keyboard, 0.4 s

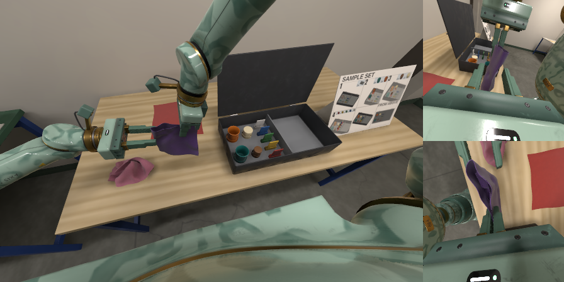R -87 335 269, -30 95 -6, -21 0 98, 3. L -176 334 252, 96 17 21, 22 0 -98, 40. Base. Head -14 55. Camera 604, 0 82 57, 100 0 0

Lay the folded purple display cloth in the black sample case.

R> x3 L> a45 r8 s9
